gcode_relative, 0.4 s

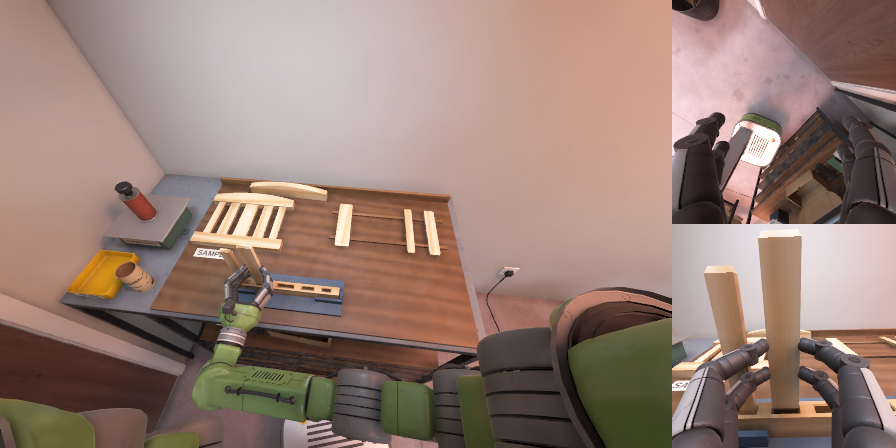R 450 157 146, 96 -27 0, -27 -96 0, 29, tips 18 -23 146, 18 22 146, -18 22 146, -18 -23 146. L 26 646 160, 0 0 -100, 92 39 -1, 126, tips 18 74 147, 18 -74 147, -18 -74 147, -18 74 147. Base. Camera 106 -8 749, 62 -10 -78, -15 -99 0

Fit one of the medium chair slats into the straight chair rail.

T1 G91 G1 X0.0 Y-1.4 Z-23.7 A0.0 B0.4 C0.2 S14.0
T2 G91 G1 X-0.6 Y-0.3 Z0.3
